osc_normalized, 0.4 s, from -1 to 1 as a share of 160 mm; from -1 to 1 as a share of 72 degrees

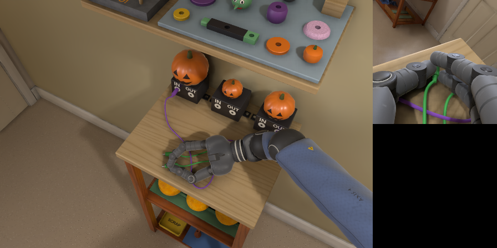R 817 58 20, -30 87 -39, 76 47 45, 0, tips 0 -9 176, 15 3 176, -15 15 179. Base. Camera 415 -138 864, 53 21 -82, 33 -95 -3

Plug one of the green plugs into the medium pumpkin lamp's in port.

[0.018, -0.007, 0.167, 0.005, -0.001, -0.032, 1.00, 0.000, 0.000, 0.000, 0.000, 0.000, 0.000, 0.000, 0.000, 0.000, 0.000, 0.000, 0.000]
